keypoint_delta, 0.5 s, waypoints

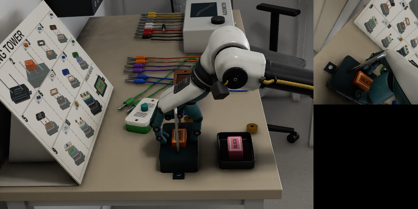R 4 542 808, 1 100 8, -100 0 10, 46, tips 15 17 124, 23 80 125, 6 76 125, -10 41 62, -21 39 58. Base. Camera 1441, -4 50 87, 100 8 0

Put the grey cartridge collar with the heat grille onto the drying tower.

R500411500495500500504500499t500500500i500497501m500500500r500500503l500500501 B500500500
